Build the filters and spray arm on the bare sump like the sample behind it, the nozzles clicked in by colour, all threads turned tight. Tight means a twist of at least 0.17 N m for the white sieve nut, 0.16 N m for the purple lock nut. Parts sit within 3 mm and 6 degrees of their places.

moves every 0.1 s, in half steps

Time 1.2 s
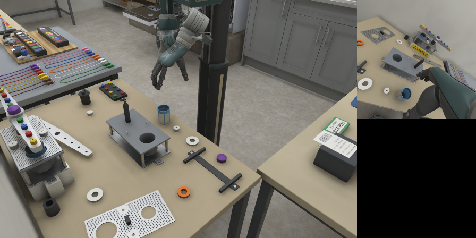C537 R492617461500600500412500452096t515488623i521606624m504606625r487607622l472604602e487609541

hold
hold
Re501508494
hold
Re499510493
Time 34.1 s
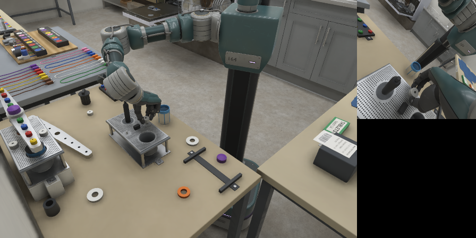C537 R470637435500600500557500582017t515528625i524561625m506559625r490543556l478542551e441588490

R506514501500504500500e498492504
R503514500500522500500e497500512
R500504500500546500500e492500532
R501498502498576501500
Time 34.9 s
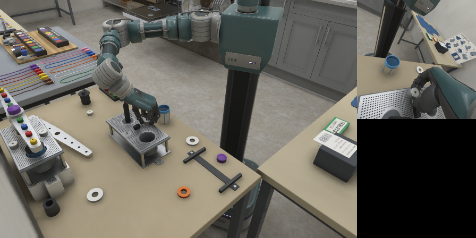C537 R470639435500600500600500495017t513529624i524561625m506560626r490543556l478541551e438588510

R500500500501616502500
R498500501498614501500
R498500501498612501500
R500500503498604501500
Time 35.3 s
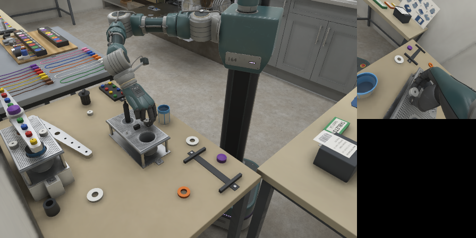C537 R470639434500600501566501425017t515529625i524562625m506561626r490543556l478541551e440586529

R500500503498594501500
R500500503498586501500
R501502504500582500500
R501502504501582502500
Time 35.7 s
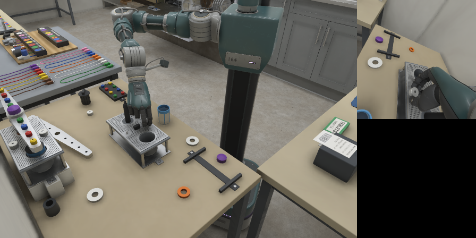C537 R470639435500600500512500401017t515529625i524562625m506561626r490543556l478541551e441584537

R501502504501586502500t500510497i499492498m500491496
R501500504501590502500e490500465
R501500504501596502500
R501502504502604503500
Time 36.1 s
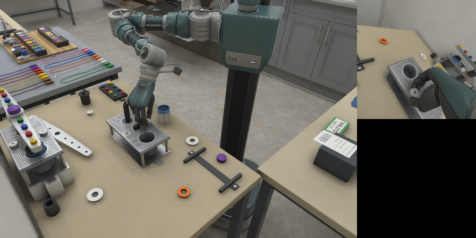C537 R470639435500600499450500414017t513529625i525561625m507561626r490543556l478541551e440585530

R499504506501614502500t503511497i499494498
R499504506503618500500e492514371
R499504506504616502500
R502500506504608502500e509498383
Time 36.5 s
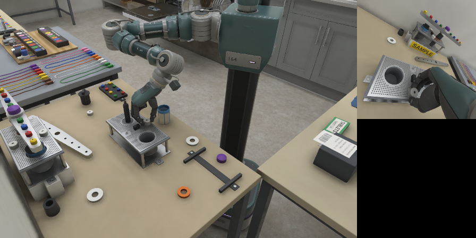C537 R469640435501600499403500477017t516528625i525560625m507559625r490543556l478541551e438588506

R504500505504604502500e515464394
R504500505504606502500
R504500505502608503500
R502498503501576502500e515450455
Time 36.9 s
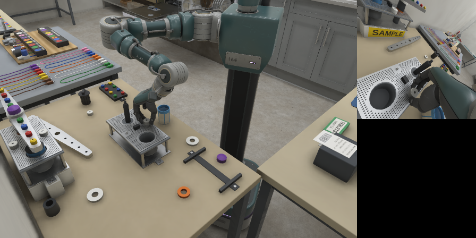C537 R470640435500600500412500548017t516527625i525560625m507559625r490543556l478541551e442579487

R502498503501534502500
Rt501514497i498496499m499494498
hold
Rt501512497m500495498
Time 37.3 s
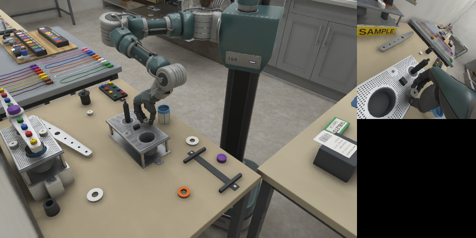C537 R470639435500600500416500555017t515527625i524560625m506558626r490543556l478541551e443576484

R503496500500490500500t500505499i500498499m500498499e501488502
R503490498500476500500t500499500i501500500m501500500e501482504
R503484498499444498500t500499500i501501500m500501500e492482529
R504482499499410498500t500498500i500502500m500502500e485486555
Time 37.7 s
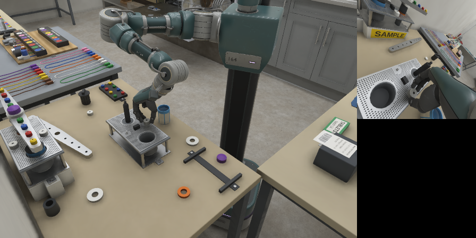C537 R470638435501600500405500530021t516525625i525561625m506560626r490543556l478541551e442573486

R504486502499388498500t500498500i500502500m500502499e480490585
R504492502499382498500t500496500i500505500m500505499e481502607
R504498502499384498500i500507500m500509500r500499502l501498503e484516625
R504500502499384498500t499500499i499506500m500507500r500498506l501498506
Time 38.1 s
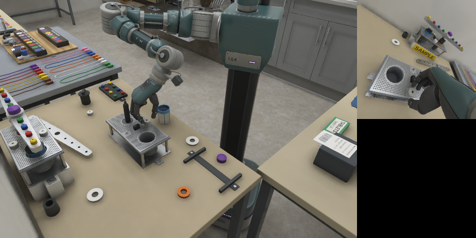C537 R470636435501600501409501459028t516522625i525566625m506565625r490543556l478541551e439572506

R503500500497388500500r500499504l500499504
R501500502497394500500r500497504l500500502
R503498500497400500500t500501500r500499505l500500502
R503498500499408498500
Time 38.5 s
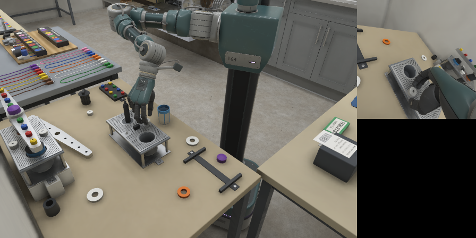C537 R470636436499600501470501405030t515524624i524569625m506569625r490540563l478540557e440579531

R500500500498414497500
R500500500498418497500r500500502l501500502
R500498500499418498500
R500498500499416498500
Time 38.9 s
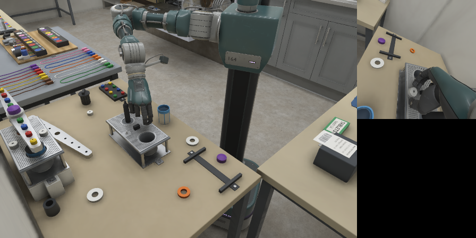C537 R470637436500600501529501404030t515524624i524569625m506569625r490540566l479539559e442581537

R502498499499414498500e494490474
R502498499499412498500
R503498500499406498500e488482440
R501498502499396498500
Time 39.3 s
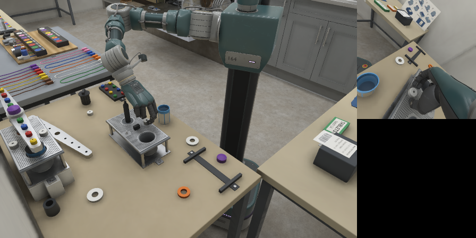C537 R469637435500600501581500441030t515524624i524569625m506569625r490540566l479539559e439578529

R503498500497388500500e490478403
R503498500499382498500
R503498500500382500500
R503500500500382500500e508488391
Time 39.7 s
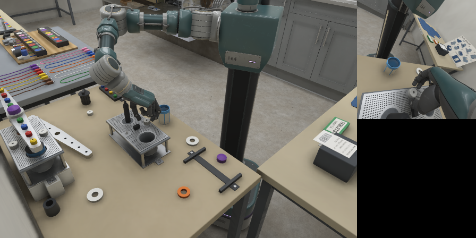C537 R469636435500600500598500520030t515524624i524569625m506569625r490540566l479539559e438575508

R503500500500384500500
R503498500500384500500e519482405
R503504500500394500500
R501514502501420502500e516492444
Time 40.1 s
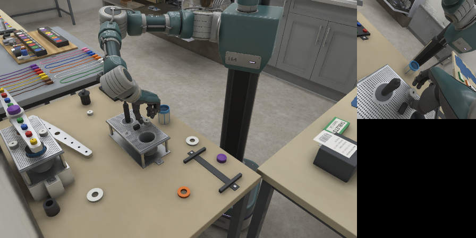C537 R470637435501600500556500583030t515524624i524569625m506569625r490540566l479539559e442572490

R502524503501452502500e511498466
R501514502500478503500e504500486
hold
hold
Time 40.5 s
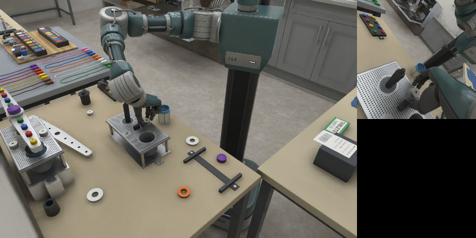C537 R470640435500600500543500590030t515524624i524569625m506569625r490540566l479539559e443572485

hold
R503500500500502500500t500504500i500496500m500495500
R503500500500506500500t500505500i500495500
R503498500500510500500i500495500m500495500
R501498502500520500500t500504500i500495500
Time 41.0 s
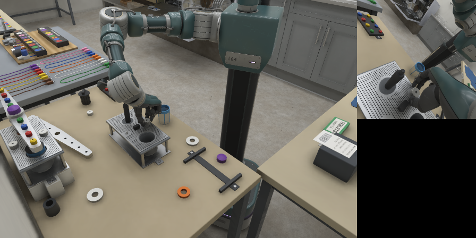C537 R470640435500600500548500588021t515528624i524564625m506565626r490540566l479539559e443572486

R501500502500554500500t500504500i500495500m500500499
R502500503498588501500t500500499i500499500m500498499e484508556
R502500503498606501500t501504499i499499499m500496499r500500499
R502498503500610500500t501508497i499497498m500493498r500500497l500500497
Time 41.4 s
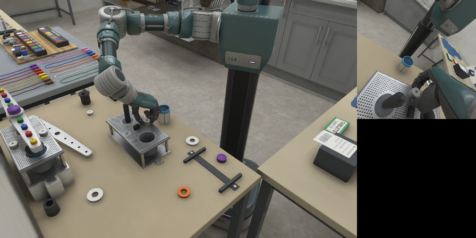C537 R470640435500600500590500544019t515530624i524563625m507565626r490540566l479539559e440573496

R501498502500612500500t501509498e488512594
R501498502500610500500t502509498i499496499r500500497
R503498500498610501500t502509498i499495499m499492497r500500497l501501498
R503498500500610503500t502510498l501501498
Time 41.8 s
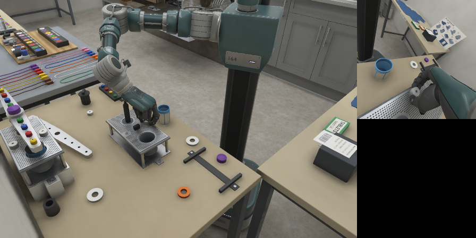C537 R470640435500600500594500467018t515531624i524563625m506565626r490540562l479540555e438576516

R501498502500606503500r500500497l501501498
R501500502498600501500t501509497i499494498r500500497l500500498
R501500502498592501500t500509497l500500498
R501500502498584501500m500492497r500501497l500500498
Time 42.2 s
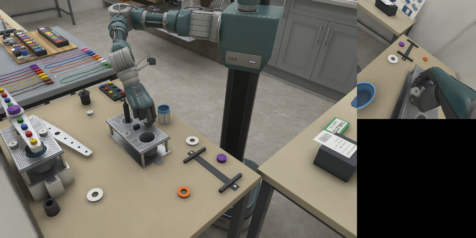C537 R470640435500600500551500414017t516532624i524563625m506565625r490540559l479541553e440580533

R501500502501580502500
R501500502501578502500
R501500502501578504500r500501499l500501499
R501500502501580504500
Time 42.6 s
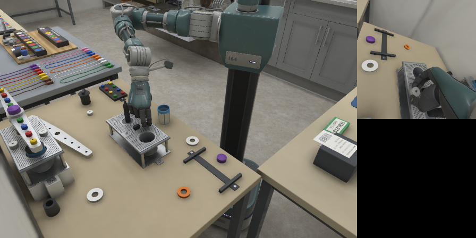C537 R470640435501600500498500400017t516532624i524563625m506565625r490541557l478541552e441581537

R501500502501586504500
R500500503501590504500r500501499
R500500503502598503500
R497500502502606503500
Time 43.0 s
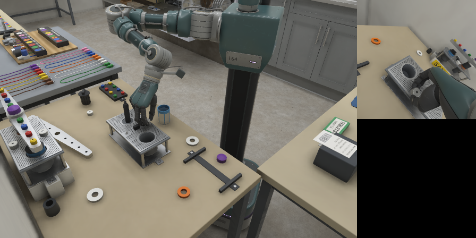C537 R471639434501600499438500422016t514532623i523561624m508566626r490542556l478542551e439579525

R494504505502614503500i499496499r499501499e494478367
R495506507504614502500e502474365
R495506507506614501500e515482371
R499502506506614501500e518482388
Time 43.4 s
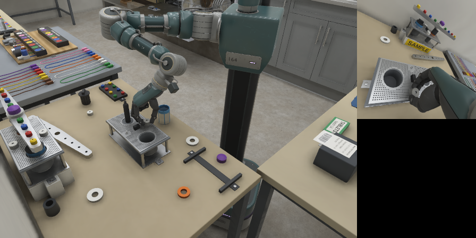C537 R470639434501600498400501490016t518530624i523561625m507563625r490543556l478542551e439575499

R501502507504612502500t497510497i500497499e530460397
R501502507505610503500e532440415
R501500507505580503500
R502500506504538502500
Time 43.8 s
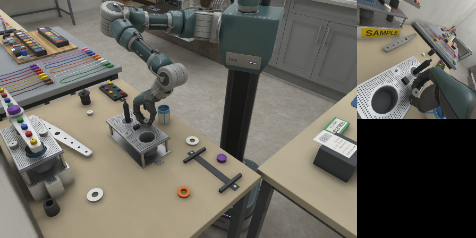C537 R470639434500600499415500552016t517530624i524560624m506563625r490543556l478542551e445567483

hold
Rt497511497i499499500
Rt497510497m500495498
R503498508503492500500t498505499i500499500m500498499e500492503
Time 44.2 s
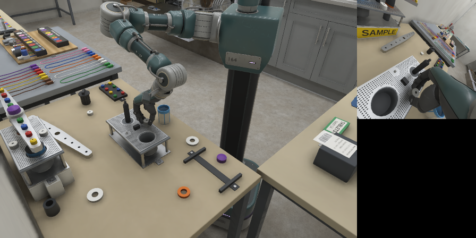C537 R470639434500600499415501553017t517530624i523561625m507563625r490543556l478542551e445567483

R503492508503480500500t500499500i501500500m500501500
R503486508503448500500t500499500i500501500
R504482505502412499500t499499500i500502500m500502500
R502486503502388499500t499499500i500502500m500503500e480494580
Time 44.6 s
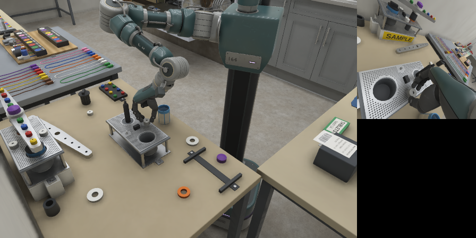C537 R470637435501600500401501512021t517527624i524562625m507564625r490543556l478542551e443565488

R502494503500382500500t500498500i500503500m500504500e479504601
R504498502500382500500t499498500i500505500m500504500r500498503l500500502
R506498501499382498500t499498500r500498506l500499504e482554647
R503498500497386500500t498499500i500504500r500499505l501498506
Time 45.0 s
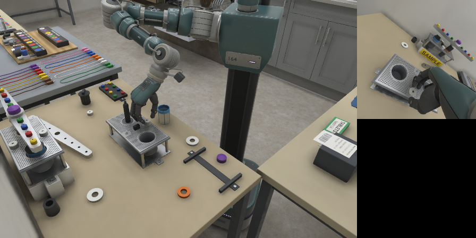C537 R470637435501600501425501434028t516525624i524567625m507569625r490541560l478541554e439569512

R501500502497394500500t499499500r500500503l501498505
R501498502497400500500t499499500r500500502l500500503
R502498499497408500500r500500502l500500502
R500498500497414500500r500500502
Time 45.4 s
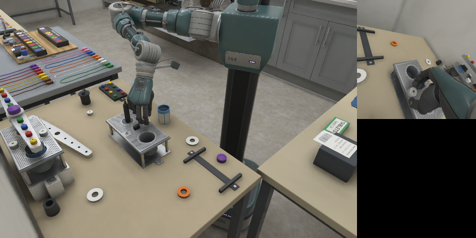C537 R470637435500600501484501401029t515524624i524569625m507569625r490541563l478540558e441578534

R500500500499418498500r500500502
R500500500499418498500r500500502l501500501
R500498500499418498500r500500502
R502498499497416500500l501499501
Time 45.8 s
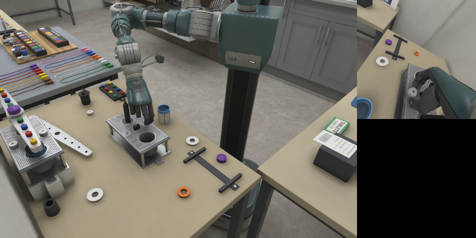C537 R470637435500600501541500409030t515524624i524569625m507569625r490541565l479540559e441580536

R503498500497414500500
R503498500500408500500
R501498502500398500500
R503498500499388498500
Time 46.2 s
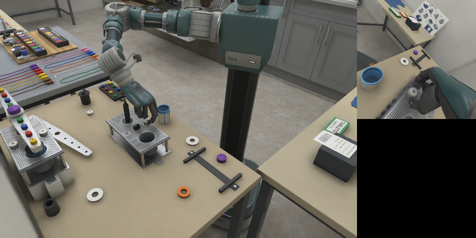C537 R469637435500600500589500455030t515524624i524569625m507569625r490541566l479539560e439577525

R503500500499384498500
R503500500500384500500
R503498500500384500500e506486393
R503498500500382500500
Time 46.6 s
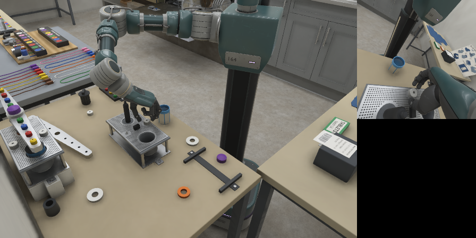C537 R469637435501600499593500536030t515524624i524569625m507569625r490541566l479539560e439575504

R503498500500382500500e518482404
R503502500501390502500e521482414
R501512502501416502500
R502522503501446502500
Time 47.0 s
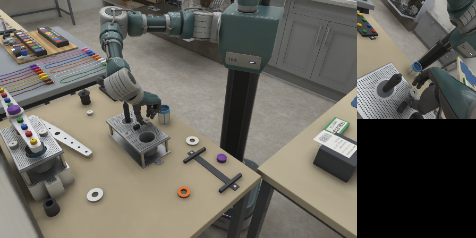C537 R470638435501600500550499587030t515524624i524569625m507569625r490541566l479539560e442572488

R500518503500474500500
hold
hold
Ri500501500
Rt500504500i500495500m500496500
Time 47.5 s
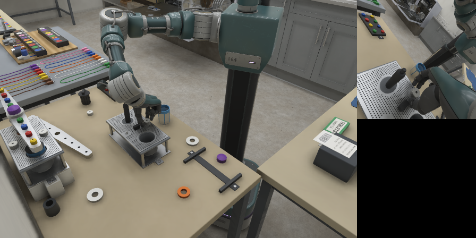C537 R469640435501600500543500590029t515525624i524569625m507569625r490541566l479539560e443573486

R503498500500504503500i500491500
R504498502500510503500t500504500i500494500m500496500
R504498502500522500500t500504500i499496500m500496500
R501500502500554500500t500504500i499498500m500495500e491500530
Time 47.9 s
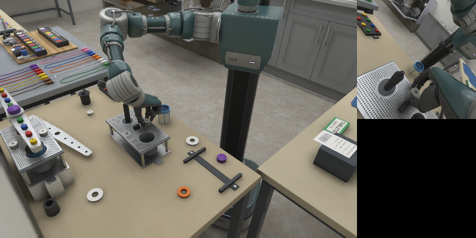C537 R470640435500600500554500584020t515528624i524562625m507564625r490541566l479539560e442573487

R501500502500588500500t500501500i499500500m499500500
R501500502498606501500t501504499i500498500m499498499r500500499l500500499
R501500502498610501500t501509497i499495498m499495497r500500497l500500497e483512588
R503498500500610500500t501511497i499494498m500493497l501500497
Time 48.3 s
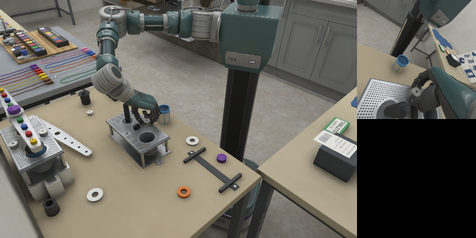C537 R469640435500600500597500525017t515531624i524562625m506565625r490540564l479539558e439574501

R503498500500612500500m500492497r500500497
R503498500498612501500i499494498m500491497r500500497l501501497
R503498500498610501500
R502498499498604501500r500500497
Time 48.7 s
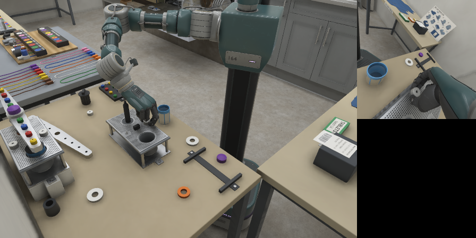C537 R470640436500600501586500449017t515531624i524561625m506565625r490540561l479540555e438578522

R500498500498600501500r500501497l500500498
R500498500500592503500
R500498500500584503500t499509497r500501497l500500498
R500500500500580503500
